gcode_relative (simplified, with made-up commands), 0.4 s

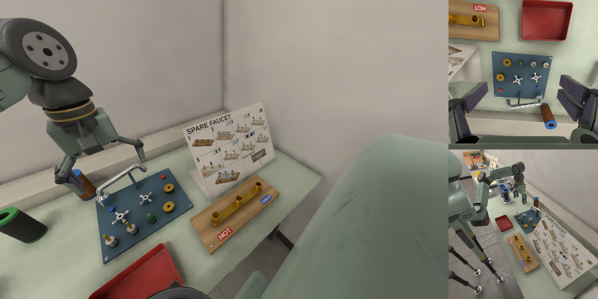R 574 -31 265, 0 0 -100, 0 100 0, 120. Base. Camera 220 -59 535, 57 -52 -63, -68 -74 0

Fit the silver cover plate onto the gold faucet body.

M100 (base) 58.5 -51.8 -3.4
